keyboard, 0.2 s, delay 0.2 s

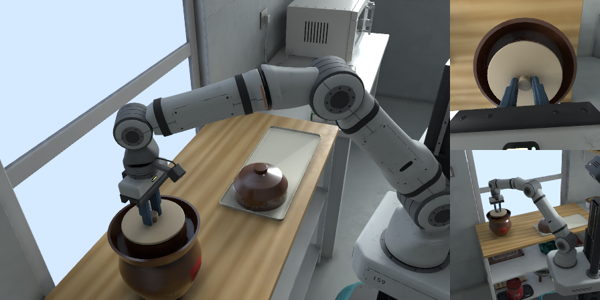R -185 603 651, 0 100 0, -42 0 -91, 24. Base. Camera 819, -3 56 83, 100 5 0

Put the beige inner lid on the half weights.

> z15
